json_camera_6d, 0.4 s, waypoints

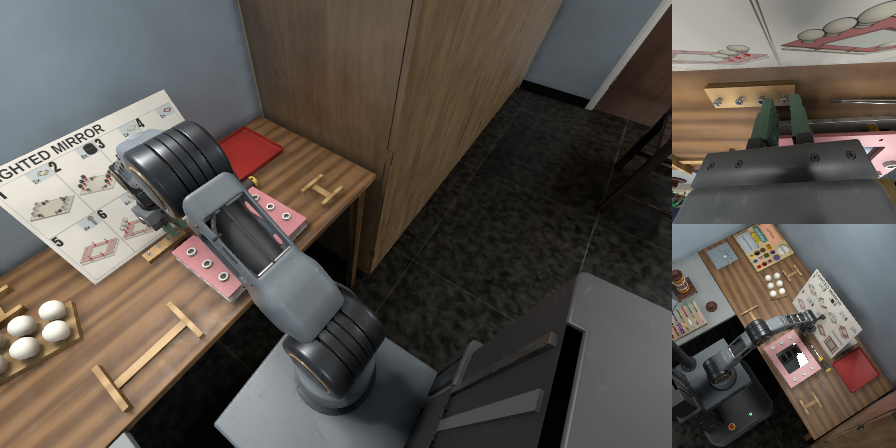R -423 7 785, 0 61 79, 50 -69 53, 17. Base. Head -55 53. Camera 1454, 0 -61 -80
{"arm": {"position": [-0.423, 0.007, 0.785], "rotation": [-0.869, -0.393, 0.302, 0.495, -0.686, 0.533], "gripper": 0.017}, "base": [0.000, 0.000, 0.000], "head": [-0.958, 0.921]}

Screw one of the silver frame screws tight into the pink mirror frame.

{"arm": {"position": [-0.426, 0.014, 0.797], "rotation": [-0.869, -0.388, 0.308, 0.495, -0.688, 0.530], "gripper": 0.017}, "base": [0.000, 0.000, 0.000], "head": [-0.957, 0.921]}
